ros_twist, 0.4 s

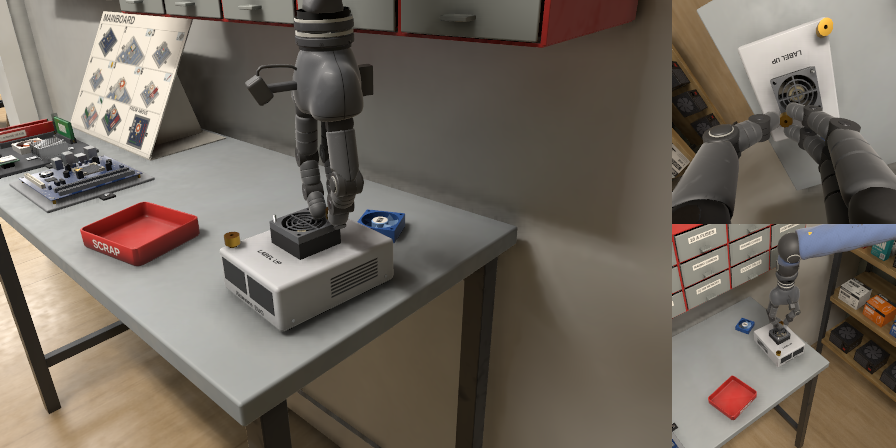R 654 -597 875, 1 1 -100, 76 65 1, 5, tips 0 -16 177, 15 12 179, -15 11 178. Base. Camera 96 -845 1140, 83 36 -43, 38 -92 -5

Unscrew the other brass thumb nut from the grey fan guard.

twist: {linear: {x: 0.006, y: -0.001, z: 0.001}, angular: {x: -0.02, y: -0.01, z: 1.80}}
gripper: {position: 0.000}
thumb: {thumb_x: 0.000, thumb_y: 0.020, thumb_z: -0.007}
index: {index_x: 0.000, index_y: -0.005, index_z: -0.004}
middle: {middle_x: 0.000, middle_y: 0.005, middle_z: 0.004}
cmd_vel: {linear: {x: 0.000, y: 0.000}, angular: {z: 0.000}}
